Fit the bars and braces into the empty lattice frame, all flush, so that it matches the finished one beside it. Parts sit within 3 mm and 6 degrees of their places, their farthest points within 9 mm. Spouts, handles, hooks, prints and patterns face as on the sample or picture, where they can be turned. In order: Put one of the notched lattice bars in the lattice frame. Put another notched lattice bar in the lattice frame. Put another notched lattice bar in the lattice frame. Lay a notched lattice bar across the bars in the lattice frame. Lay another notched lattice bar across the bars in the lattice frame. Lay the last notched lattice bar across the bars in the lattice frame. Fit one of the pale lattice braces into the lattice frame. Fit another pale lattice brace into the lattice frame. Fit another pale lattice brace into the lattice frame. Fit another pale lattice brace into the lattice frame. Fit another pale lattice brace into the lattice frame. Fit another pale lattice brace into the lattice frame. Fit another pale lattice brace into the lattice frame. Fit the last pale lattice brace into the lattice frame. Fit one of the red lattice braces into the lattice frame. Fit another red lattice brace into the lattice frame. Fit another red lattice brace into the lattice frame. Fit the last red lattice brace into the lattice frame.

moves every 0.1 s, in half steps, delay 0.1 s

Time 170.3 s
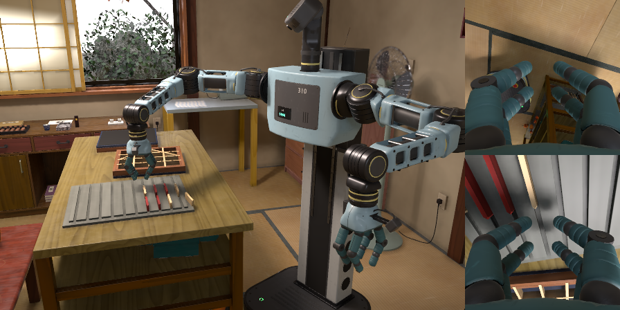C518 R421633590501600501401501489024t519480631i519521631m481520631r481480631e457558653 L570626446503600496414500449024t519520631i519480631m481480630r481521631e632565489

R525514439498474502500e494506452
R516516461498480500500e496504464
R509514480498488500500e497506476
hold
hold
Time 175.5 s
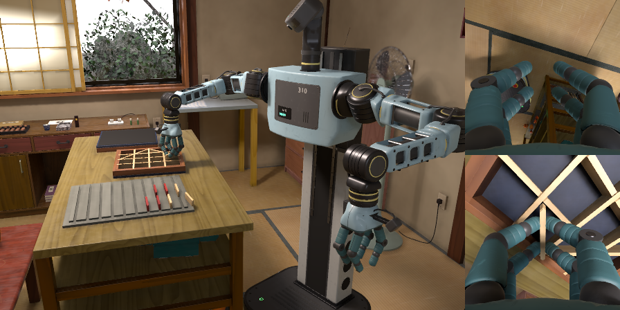C518 R437636661498600498416499555000t519493629i519508630m481508630r481492630e499567705 L570626446503600496414500449024t519520631i519480631m481480630r481521631e632565489

R502510500504500498500
R502506502502500498500
hold
hold
hold
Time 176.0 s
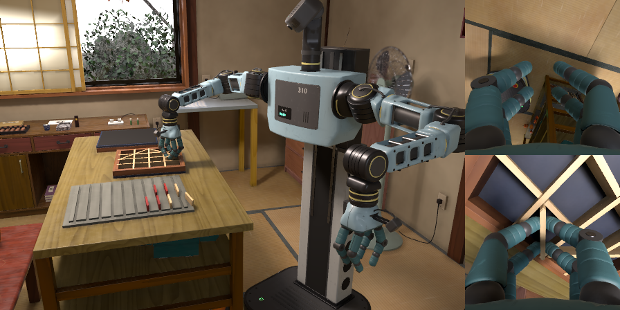C518 R437637661500600501416499555000t519493629i519508630m481508630r481493630e498567704 L570626446503600496414500449024t519520631i519480631m481480630r481521631e632565489

Rt500515493i500476486m500477487r500523487
R502500502t500501500i500501500m500499500r500499500
R502496502t500498500i500502500m500502500r500498500e502508500
R502492502t500496500i500504500m500504500r500496500
R506480500t500490500i500508500m500509500r500491500
R510470496498500498500t500489501i500509500m500510500r500490501
R517470489496502496500t500493501i500507500m500507500
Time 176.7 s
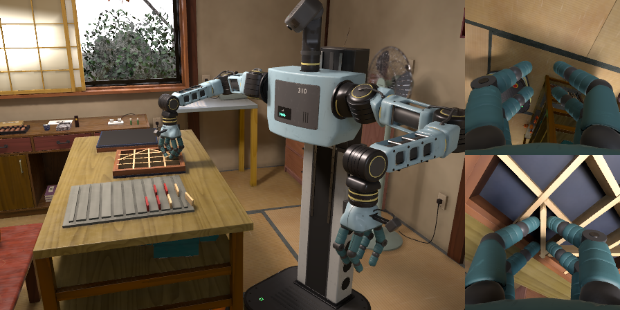C518 R437635661500600501416500555014t519485630i519515631m481515631r481486630e499568704 L569626446503600496414500449024t519520631i519480631m481480630r481521631e632565489

R521478487494502494500
R521490487494502494500
R516500491
R512512495498500496500
R506524498
